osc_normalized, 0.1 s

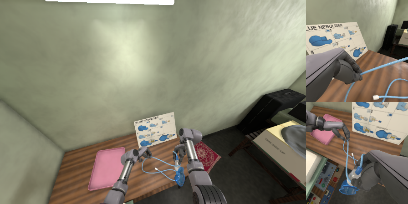R 538 -131 270, -77 12 -63, 61 42 -67, 27, tips 14 29 124, 23 72 125, 5 72 126, -12 43 56, -28 40 51. L 606 71 145, -4 -57 -82, -98 17 -7, 1, tips 15 -36 126, 21 -52 126, 5 -51 127, -11 -47 121, -28 -48 109. Base. Head 6 40. Camera 245 9 1028, 76 8 -64, 10 -99 0

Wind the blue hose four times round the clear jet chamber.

[-0.072, 0.065, -0.048, 0.112, 0.062, -0.070, 0.74, 0.000, 0.000, 0.000, 0.000, 0.000, 0.000, 0.000, 0.000, 0.000, 0.000, 0.000, 0.000, 0.000, 0.000, 0.000, -0.016, 0.045, -0.025, 0.002, -0.007, 0.022, 1.00, 0.000, 0.000, 0.000, 0.000, 0.000, 0.000, 0.000, 0.000, 0.000, 0.000, 0.000, 0.000, 0.000, 0.000, 0.000, 0.000, 0.000, 0.000, 0.000, 0.000]
